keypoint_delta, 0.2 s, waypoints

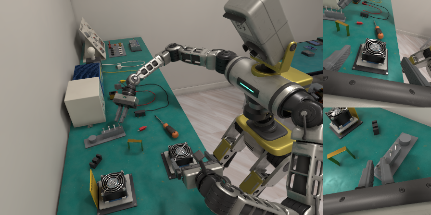R -219 614 746, -29 56 -77, -94 0 35, 15. L 79 557 459, -23 37 90, 97 0 25, 110. Base. Camera 694, -2 59 81, 100 3 0

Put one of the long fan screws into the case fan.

R499507498 L500500500 B500500500
